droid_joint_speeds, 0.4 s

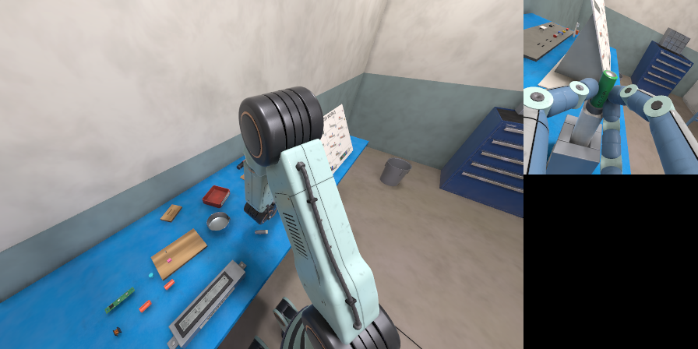R joints 19 22 136 70 -82 87, 290 -363 160, 3 -100 -1, -99 -3 -12, 7, tips 0 -22 146, 4 3 147, -7 5 146. Torso joints 201. Base. Camera 34 147 610, 52 -57 -64, -74 -67 0

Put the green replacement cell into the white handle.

[0.00, 0.00, 0.00, 0.00, 0.00, 0.00, 1.00, 0.000, -0.026, 0.011, 0.033, 0.022, 0.024, -0.030, 0.020, 0.021, 0.000, 0.000, 0.000, 0.000]
